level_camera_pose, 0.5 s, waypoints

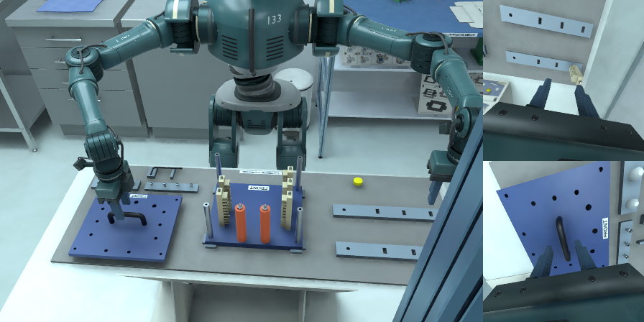R -339 804 723, 0 100 0, 9 0 100, 42. L 422 694 624, 0 100 0, 99 0 -16, 47. Base. Camera 901, -3 67 74, 100 4 0
R415701431500600500509500600042 L605674406500600500599500484047 B500500500

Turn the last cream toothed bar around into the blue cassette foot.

L614695403501600500599499489047
